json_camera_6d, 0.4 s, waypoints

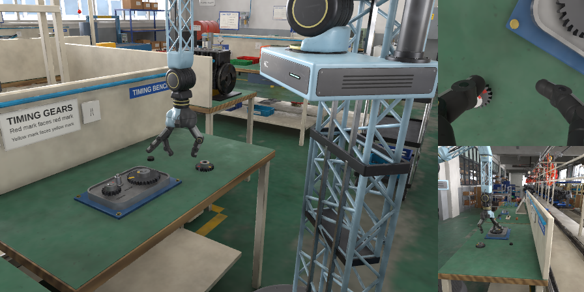R -142 20 1348, -2 94 35, -99 -6 9, 68, tips 0 -47 176, 30 121 160, 0 44 178, -30 122 159. Camera 1416, 2 -94 -35
{"arm": {"position": [-0.142, 0.020, 1.348], "rotation": [-0.107, 0.347, -0.932, -0.994, -0.059, 0.092], "gripper": 0.068, "thumb": [0.000, -0.047, 0.176], "index": [0.030, 0.121, 0.160], "middle": [0.000, 0.044, 0.178], "ring": [-0.030, 0.122, 0.159]}}

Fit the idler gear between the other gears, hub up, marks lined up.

{"arm": {"position": [-0.098, 0.010, 1.385], "rotation": [0.469, 0.323, -0.822, -0.883, 0.148, -0.445], "gripper": 0.068, "thumb": [0.000, -0.047, 0.176], "index": [0.030, 0.125, 0.157], "middle": [0.000, 0.044, 0.178], "ring": [-0.030, 0.124, 0.158]}}
